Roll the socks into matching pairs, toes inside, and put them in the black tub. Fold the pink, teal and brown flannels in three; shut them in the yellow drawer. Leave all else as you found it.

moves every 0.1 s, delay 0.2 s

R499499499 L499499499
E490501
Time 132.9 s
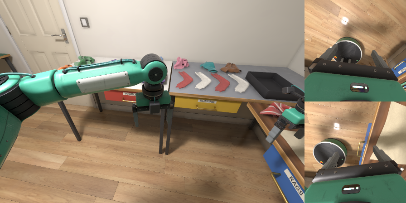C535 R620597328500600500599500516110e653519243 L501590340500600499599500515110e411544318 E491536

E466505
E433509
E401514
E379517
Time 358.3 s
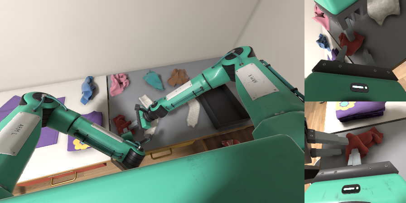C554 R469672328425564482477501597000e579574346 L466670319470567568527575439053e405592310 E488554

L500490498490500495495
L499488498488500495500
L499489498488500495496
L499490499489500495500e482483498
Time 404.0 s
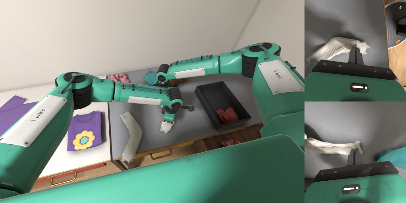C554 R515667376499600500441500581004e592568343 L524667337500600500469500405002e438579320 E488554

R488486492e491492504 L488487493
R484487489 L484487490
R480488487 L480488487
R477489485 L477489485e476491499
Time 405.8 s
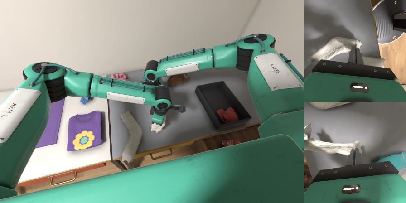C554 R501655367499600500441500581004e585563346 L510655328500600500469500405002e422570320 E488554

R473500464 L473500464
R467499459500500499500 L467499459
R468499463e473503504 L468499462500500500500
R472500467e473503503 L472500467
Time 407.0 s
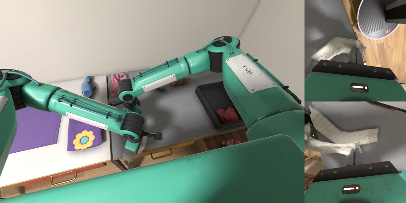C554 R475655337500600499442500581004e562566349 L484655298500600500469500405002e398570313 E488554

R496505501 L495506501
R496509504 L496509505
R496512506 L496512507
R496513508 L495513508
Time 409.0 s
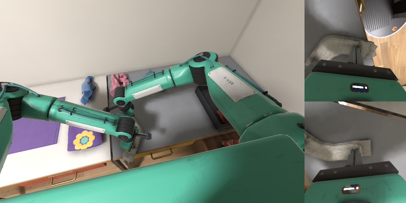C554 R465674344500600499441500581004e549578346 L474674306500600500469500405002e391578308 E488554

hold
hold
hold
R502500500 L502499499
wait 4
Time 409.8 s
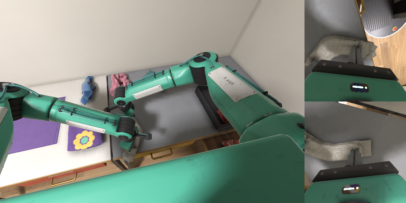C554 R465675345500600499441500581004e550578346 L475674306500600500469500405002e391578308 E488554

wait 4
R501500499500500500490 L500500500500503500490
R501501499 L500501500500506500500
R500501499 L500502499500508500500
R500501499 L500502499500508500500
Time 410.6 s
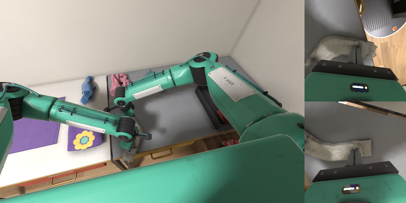C554 R465675345500600499441500581003e550579346 L475674306500600500467500406002e391578308 E488554

R500502499 L500501499500508500500
R501502499501500500510 L500501499500507500510
R500501500500500500505 L500501498500504500506
R499500501500500500503 L500501497
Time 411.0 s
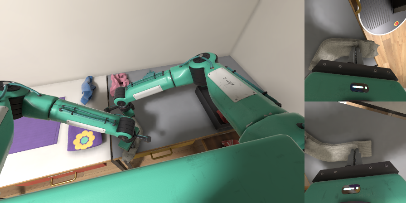C554 R465676345500600499442500581003e549579345 L474675306500600500456500410002e392577309 E488554

R499500501 L499500496
R499500501500500500506 L499500496500500500509
R498500502 L499501497e501498501
R498500502500500500506 L499501497500500501513
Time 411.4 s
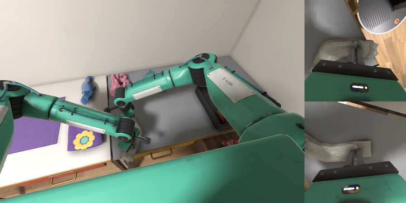C554 R465676345500600500442500581011e549579345 L474676305501600500453500412006e392577309 E488554

R499500502 L499500497
R499500501500500500506 L499500497500500500505
R499500502 L499500497
R499501502501500500505 L499501496500500500505
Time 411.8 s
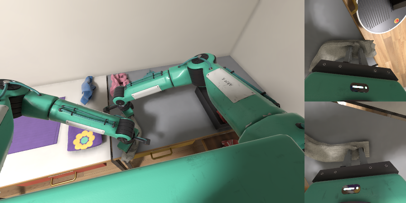C554 R464676346500600499442501581023e548580345 L473676304500600500453500412020e392576309 E488554

R499500502 L499501496
L499499497500500500503
R501495501500501500500 L500495498502499499500
R503490500500502500500 L501490499504498498500
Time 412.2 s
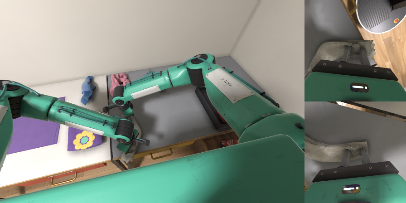C554 R463676347500600500442500581033e547580345 L473676303500600500453500412030e392576309 E488554

R504486499500502501500 L501487500504498498500
R504485498500502501500 L502485500504498498505
R504485499500503500500 L502486500504498498500
R504486499 L501486500505498498500
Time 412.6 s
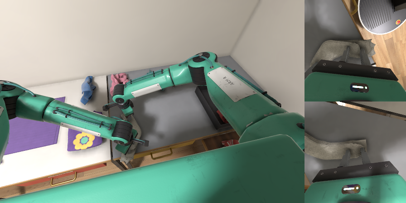C554 R464674347500600500443501582033e549578345 L473673303502600503455504411033e389575307 E488554

R504487499500502500500 L501487500505497498500
R504488498500502500500 L501487500504498498500
R503492499 L501492500502499499500
R502496499 L501497500501499500503
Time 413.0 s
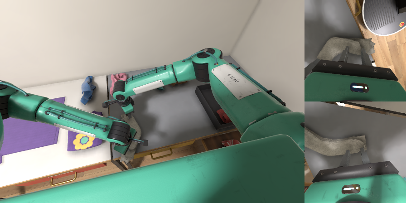C554 R466667347500600500446500584033e552575347 L473667303505599511458512410038e387574306 E488554

hold
hold
hold
hold
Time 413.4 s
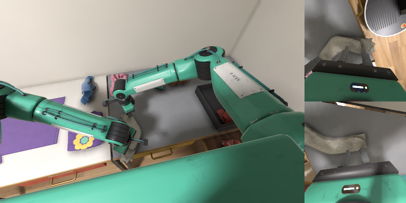C554 R466665347500600499447500585033e553574347 L473665303506599513460514410041e386573306 E488554

R510496495500504503496e515495502
R521492490499507507492
R526490489499508509500
R526491488499508509496
R523492487499507508500
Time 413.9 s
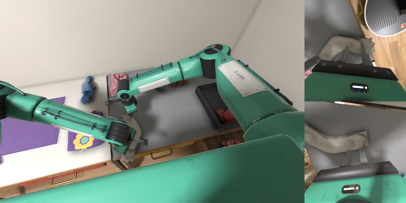C554 R471663345495600499452498587025e560572348 L474665303506599513460514410041e386573306 E488554

R521493487499507508496
R519493487498508509500
R518494486498508509496 L500499499500500500505
R516495484499507508500 L500499498503499499500
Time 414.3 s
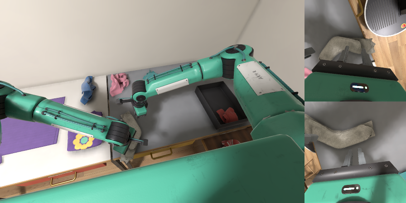C554 R480660340482598499462494592017e577572346 L473665303506599513460514410041e386573306 E488554

R514496484499507508496 L499500496507498497506
R511497483499508508500 L498500493509497496500
R508498483499508508500 L497500491509497497506
R506499482499507508500 L496501488509498497500
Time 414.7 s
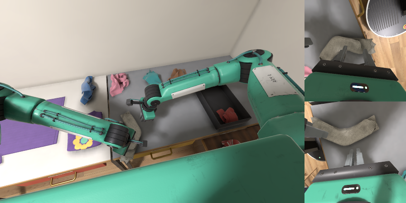C554 R487658334470595500474492596009e591575342 L473665303508598517461519410052e384575304 E488554

R505500482499507508500 L495501487509498497506
R504500481499507508500e517511489 L495501485509497497500
R504500481499506507503 L494502483509497497506
R504500480499506507503 L493502481509497496500
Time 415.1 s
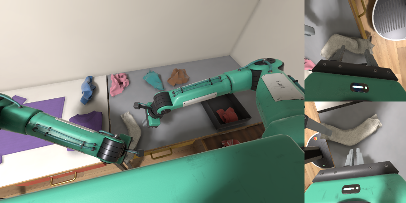C554 R490657327458591502486491599009e601580337 L471665299511595531466533412064e380581300 E488554

R504500480499507508496 L493502480509497496506e487524476
R503500480500507508500 L493502478509497497500e485530469
R502501479500507508500 L493502479508498497500e484529465
R501502479499507507500 L495501487505499498500e489517476
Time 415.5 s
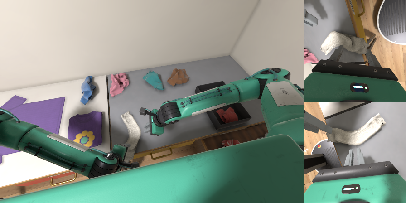C554 R492658319449586505497492600008e609586331 L469666291515589543472546416076e376590292 E488554

R501502480499507507500 L498500495
R501503479499506508500 L500499500501500500500
R500503478499506508500
R499503477500507508504
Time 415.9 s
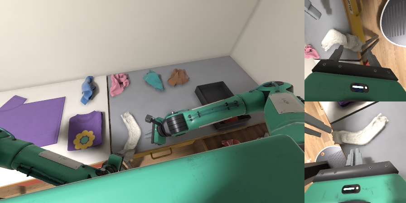C554 R493658311441580510508493599005e614595324 L467667286516585550475553419076e371599283 E488554

R497503477500507507495
R495504476499507507500
R494505477499507508500 L500500499
R493506476500507508500
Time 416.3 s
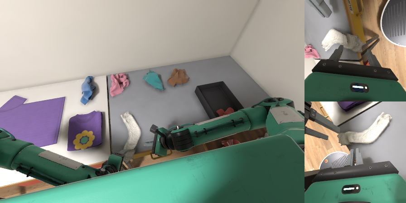C554 R492660301433573516519496598000e618606313 L467667286516585551475553419076e371599282 E488554

R493506477500506507500
R495504485500504504500
R498501494
hold
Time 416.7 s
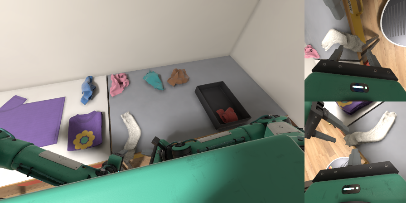C554 R489662291428565522528500596000e619617301 L467667286516585551475553419076e371599282 E488554

hold
hold
hold
R495499511 L504500499504497499494
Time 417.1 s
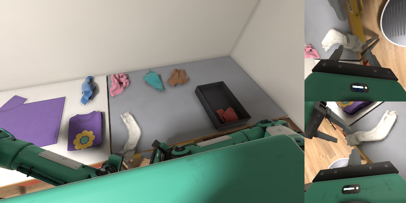C554 R488663290427565523530500595000e619619299 L467667286516585551475553419076e371599282 E488554

R490500523e491493518 L508502499508495498488
R488500527e490492521 L509503500510495498500
R490501525e491493518 L508503500511495498493e510525489
R490501522e491495515 L508503500511495498500e509526485
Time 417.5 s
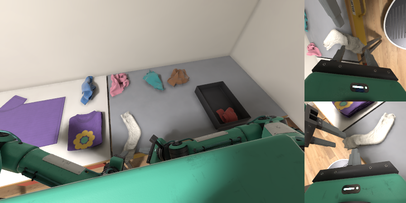C554 R486663297427565523530500595000e617618303 L469668286515580557479559422064e373603282 E488554

R490501519e491495513 L507503499510495498494e508525482
R491501517e492496511 L507504500510495498500e509523484
R492502515e493497510 L506504501510495498493e508523481
R493503512e493498508 L506504501510495498500e507523477
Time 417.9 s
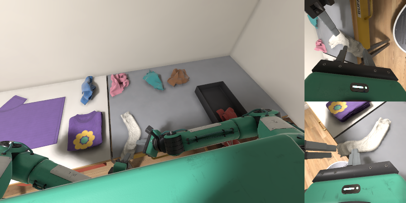C554 R481664306427565523530500596000e613616309 L472669286513570570487571431051e378614276 E488554

R493503508 L505505501510495498500e506521475
R494505506 L504505502508497499500e505514484
R495508504 L503505504505499499500e504506496
R496511504 L503506508503500499500
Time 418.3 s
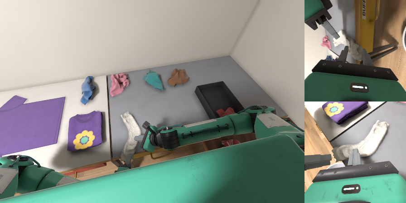C554 R478665311427565523530500595000e610615312 L475672287509559580494581441044e381623266 E488554

R496514503 L502506512503500500496
R496516502 L500506514503500500500
R496516500 L499506513503500500500
R497510499 L500504508
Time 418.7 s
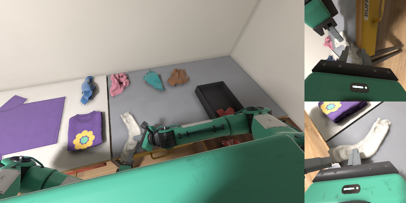C554 R477670313427565523530500595000e607617312 L476674291509555583494583445040e382625266 E488554

hold
R501502499
hold
hold
